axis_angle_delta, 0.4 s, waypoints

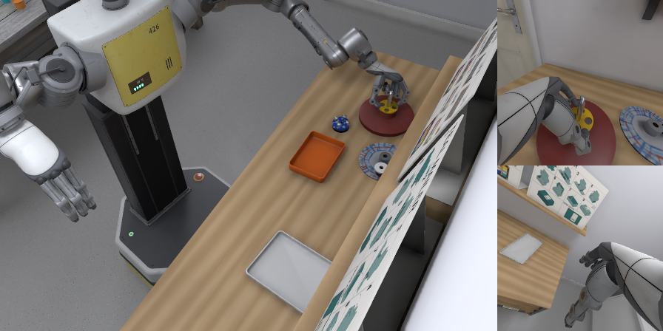R 443 -409 496, 0 0 -100, 100 0 0, 104, tips 9 -10 133, 25 112 135, 7 113 135, -11 113 131. L 581 540 58, 44 -45 -78, -70 -72 3, 32, tips 14 -17 125, 16 -82 124, 7 -49 68, -11 -47 60. Base. Camera 1070 -522 1187, -46 41 -78, 73 68 -7

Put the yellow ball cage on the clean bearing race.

right position: 0.0 0.0 0.0; rotation: 0.82 0.58 -0.01 0.1
left position: 0.0 0.0 0.0; gripper: 3.2; thumb: 0.0 0.0 0.1; index: 0.0 -0.1 0.1; middle: 0.0 0.1 0.1; ring: 0.0 0.0 0.0
base: 0.0 0.0 0.0
